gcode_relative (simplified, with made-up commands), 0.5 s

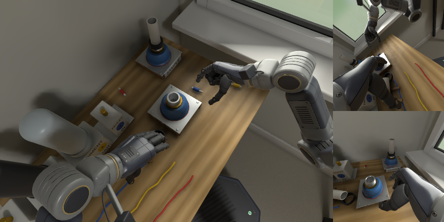R 437 -122 148, 8 58 -81, 99 -13 1, 49, tips 15 3 124, 15 91 126, 7 43 75, -10 41 66, -21 39 60. L 330 136 152, -3 -3 -100, -29 96 -2, 96, tips 15 19 119, 21 -113 120, 4 -113 121, -12 -114 118, -28 -111 98. Base. Camera 226 90 654, 38 -13 -91, -49 -87 -9

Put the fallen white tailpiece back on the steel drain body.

T1 G91 G1 X-7.2 Y-5.7 Z2.7 A0.0 B0.0 C0.0 S48.7
